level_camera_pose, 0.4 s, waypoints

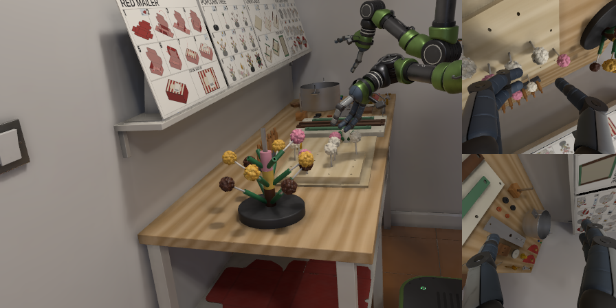R 486 199 1961, -44 52 73, -27 -86 44, 126, tips 0 -75 146, 12 74 147, -12 74 147. L 300 343 1329, -62 79 1, -58 -45 -68, 51, tips 0 35 145, 12 -34 146, -12 -33 146. Base. Camera 507, -4 29 96, 99 12 0
R622550740456552573473414544126t500500500i500500500m500500500 L575586582438579501442455432051t500500500i500500500m500500500 B500500500

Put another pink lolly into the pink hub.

L581594609448585509430463439051
